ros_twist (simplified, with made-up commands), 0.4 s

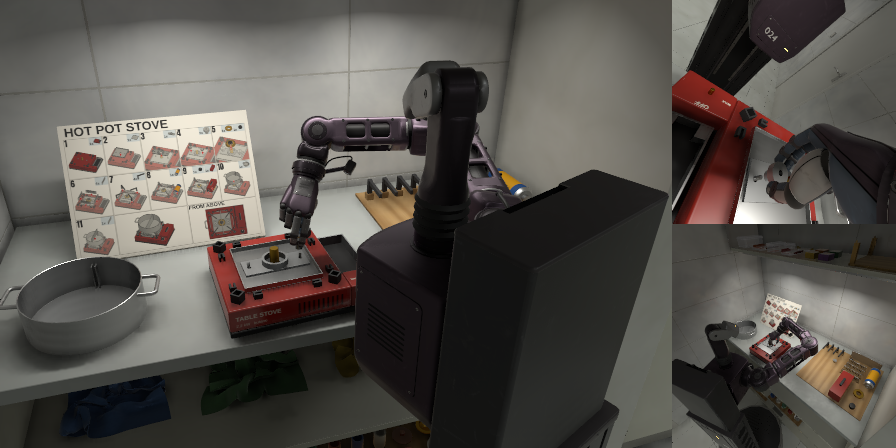R 443 -58 113, 15 14 -98, -71 70 -1, 20, tips 13 23 104, 20 55 105, 5 55 105, -8 36 47, -18 35 43. Base. Camera -339 466 643, 69 -55 -47, -62 -79 1

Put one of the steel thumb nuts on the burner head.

twist: {linear: {x: 0.000, y: -0.001, z: -0.009}, angular: {x: 0.01, y: 0.02, z: 0.00}}
gripper: {position: 0.005}
thumb: {thumb_x: 0.002, thumb_y: 0.013, thumb_z: -0.005}
index: {index_x: -0.001, index_y: -0.005, index_z: -0.002}
middle: {middle_x: 0.000, middle_y: -0.005, middle_z: -0.001}
ring: {ring_x: 0.000, ring_y: 0.000, ring_z: 0.000}
little: {little_x: 0.000, little_y: 0.000, little_z: 0.000}
cmd_vel: {linear: {x: 0.000, y: 0.000}, angular: {z: 0.000}}
